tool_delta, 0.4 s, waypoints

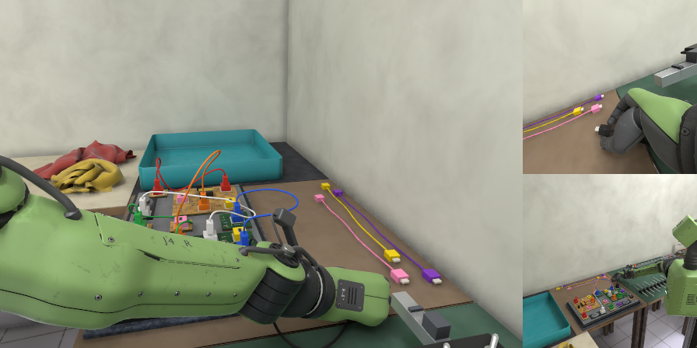R 145 344 452, 20 61 76, 96 1 -27, 14, tips 15 26 124, 15 67 125, 7 44 74, -10 40 65. Base. Camera 359, 0 32 95, 100 1 0

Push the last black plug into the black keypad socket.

R501502499500500500486t501509498i501492498m499500498r500501499 B500500500
